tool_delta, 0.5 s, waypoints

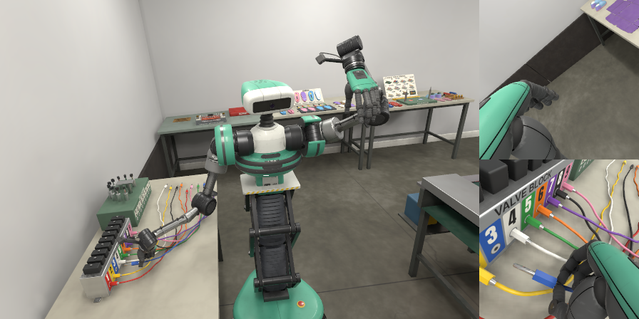R -518 896 965, -29 94 -17, -22 11 97, 0, tips 18 39 106, 19 55 107, 6 45 63, -10 43 56, -22 42 51. L 343 266 883, 0 100 0, -7 0 100, 96, tips 15 12 123, 21 -106 124, 4 -106 125, -13 -107 122, -28 -104 102. Base. Camera 1766, -4 40 91, 100 9 0

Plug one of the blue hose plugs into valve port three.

R523513538496501515501t504527479i506475480m500500500r500500500l500500500 L500500500500500500500 B500500500
